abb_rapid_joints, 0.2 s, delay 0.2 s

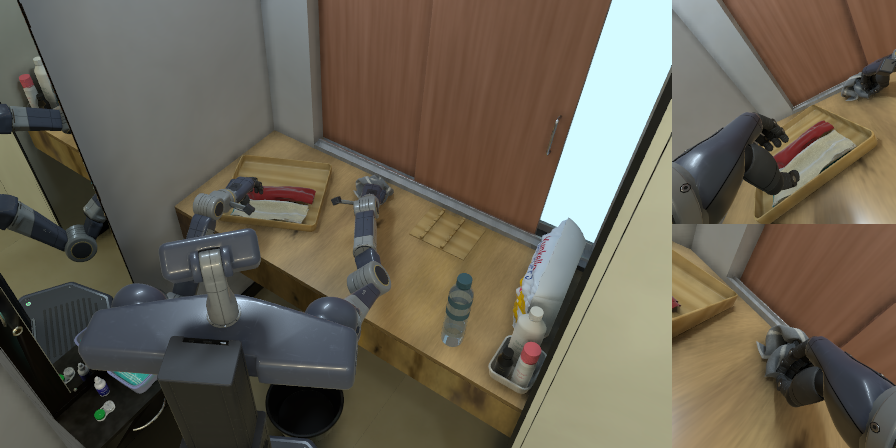R joints 12 68 -45 20 27 -26 21, 829 -255 815, 36 1 -93, 92 -14 36, 0, tips 17 46 120, 21 60 124, 4 59 124, -13 58 122, -27 61 109. L joints 6 46 -17 83 20 -63 1, 681 93 949, 40 -21 -89, -87 22 -44, 46, tips 15 -17 124, 21 -77 125, 4 -77 125, -13 -78 122, -28 -80 110. Torso joints 493. Base. Camera -648 -304 2235, 69 8 -72, 9 -100 -1
T_ROB_R: MoveAbsJ [11.8,68.5,-45.0,19.8,27.1,-25.6,20.9], vmax, fine, tool0;
T_ROB_R: g_MoveTo 0.0;
T_ROB_R: Set_thumb [17.0,45.7,119.6];
T_ROB_R: Set_index [21.2,59.5,124.4];
T_ROB_R: Set_middle [3.8,58.8,123.6];
T_ROB_R: Set_ring [-12.6,58.5,121.5];
T_ROB_R: Set_little [-27.4,60.6,109.4];
T_ROB_L: MoveAbsJ [6.4,45.9,-16.7,82.8,20.2,-63.3,1.2], vmax, fine, tool0;
T_ROB_L: g_MoveTo 45.7;
T_ROB_L: Set_thumb [15.0,-16.6,124.3];
T_ROB_L: Set_index [21.3,-77.2,125.0];
T_ROB_L: Set_middle [4.1,-77.4,125.3];
T_ROB_L: Set_ring [-12.7,-77.8,121.7];
T_ROB_L: Set_little [-27.7,-79.8,109.6];
Set_torso [493.2];
Set_base [0.0,0.0,0.0];

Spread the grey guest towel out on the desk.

T_ROB_R: MoveAbsJ [12.7,67.4,-45.4,22.0,25.8,-26.3,22.3], vmax, fine, tool0;
T_ROB_R: Set_thumb [17.2,57.8,115.0];
T_ROB_R: Set_index [20.2,47.5,120.4];
T_ROB_R: Set_middle [3.9,54.2,122.7];
T_ROB_R: Set_ring [-12.6,55.5,121.5];
T_ROB_R: Set_little [-27.4,57.6,109.4];
T_ROB_L: g_MoveTo 46.0;
T_ROB_L: Set_thumb [15.1,-16.3,124.3];
T_ROB_L: Set_index [21.3,-77.3,125.0];
T_ROB_L: Set_middle [4.2,-77.4,125.3];
T_ROB_L: Set_ring [-12.7,-77.9,121.7];
T_ROB_L: Set_little [-27.7,-80.0,109.6];
Set_base [-0.1,0.1,0.0];
